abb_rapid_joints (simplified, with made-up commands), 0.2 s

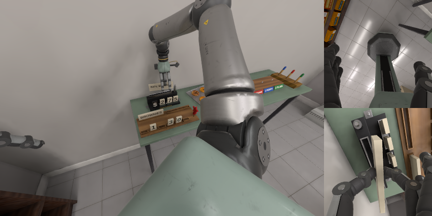R joints -42 141 6 74 -60 51 -31, 520 -544 162, -13 4 -99, -75 65 13, 5, tips 0 -10 143, 23 78 145, 0 13 146, -23 77 145. L joints 155 29 -114 117 -74 54 -96, 393 123 350, 0 0 -100, 0 -100 0, 126, tips 0 76 145, 23 -74 147, 0 -74 147, -23 -74 147. Torso joints 691. Base. Head -48 46. Camera 109 -61 578, 46 -51 -72, -74 -67 0
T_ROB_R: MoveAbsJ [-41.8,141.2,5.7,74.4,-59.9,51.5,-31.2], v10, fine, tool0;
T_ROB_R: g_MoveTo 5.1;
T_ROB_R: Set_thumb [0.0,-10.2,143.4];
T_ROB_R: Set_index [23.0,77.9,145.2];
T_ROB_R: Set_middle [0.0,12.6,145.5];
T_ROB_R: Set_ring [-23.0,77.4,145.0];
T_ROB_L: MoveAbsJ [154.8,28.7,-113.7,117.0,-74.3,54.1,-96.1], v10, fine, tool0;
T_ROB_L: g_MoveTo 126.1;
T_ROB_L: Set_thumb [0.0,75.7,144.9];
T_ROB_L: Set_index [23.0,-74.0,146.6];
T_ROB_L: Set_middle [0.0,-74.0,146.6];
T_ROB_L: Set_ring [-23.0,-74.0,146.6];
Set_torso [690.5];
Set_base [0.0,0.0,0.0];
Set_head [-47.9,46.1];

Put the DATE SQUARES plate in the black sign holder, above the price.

T_ROB_R: MoveAbsJ [-44.4,142.1,5.5,74.2,-56.5,49.8,-38.3], v150, fine, tool0;
T_ROB_R: g_MoveTo 0.0;
T_ROB_R: Set_thumb [0.0,11.8,131.4];
T_ROB_R: Set_index [23.0,78.1,145.0];
T_ROB_R: Set_middle [0.0,-22.4,124.5];
T_ROB_R: Set_ring [-23.0,78.0,145.1];
T_ROB_L: MoveAbsJ [154.9,28.8,-113.6,117.1,-74.3,54.1,-96.0], v10, fine, tool0;
Set_base [-0.1,0.1,0.0];
Set_head [-47.8,46.0];
